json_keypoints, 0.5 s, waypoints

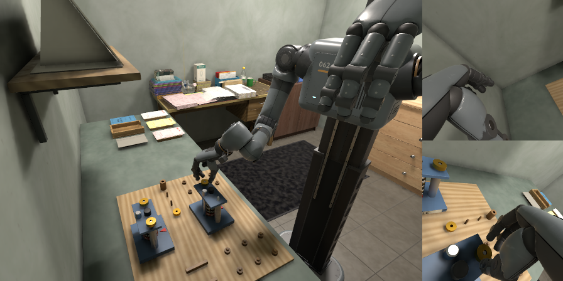R 496 -237 154, 1 0 -100, 35 -94 1, 26, tips 17 24 123, 26 72 125, 6 63 122, -13 42 60. L 581 182 585, -1 0 -100, -100 -1 1, 96, tips 17 13 122, 29 -106 123, 6 -107 125, -18 -107 121. Base. Camera 918 281 674, -57 -66 -48, -76 65 1
{"right": {"points": [494.3, -237.0, 273.8, 487.7, -215.5, 153.7, 504.1, -259.0, 154.0], "thumb": [17.3, 24.3, 122.8], "index": [25.8, 71.7, 124.6], "middle": [5.6, 62.7, 122.5], "ring": [-13.4, 41.6, 59.6]}, "left": {"points": [581.2, 182.5, 705.1, 522.5, 181.8, 585.4, 638.5, 182.6, 584.7], "thumb": [16.9, 12.6, 122.0], "index": [29.1, -106.0, 123.5], "middle": [5.6, -106.9, 124.6], "ring": [-18.0, -107.0, 121.0]}, "base": [0.0, 0.0, 0.000]}

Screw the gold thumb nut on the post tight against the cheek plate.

{"right": {"points": [497.8, -238.3, 273.8, 473.9, -234.3, 153.7, 523.6, -239.7, 154.0], "thumb": [16.7, 22.8, 123.6], "index": [25.5, 71.4, 125.2], "middle": [5.6, 69.7, 124.4], "ring": [-13.4, 40.6, 65.6]}, "left": {"points": [579.6, 180.6, 706.0, 521.1, 180.1, 586.3, 637.1, 180.8, 585.7]}, "base": [0.0, 0.0, -0.001]}
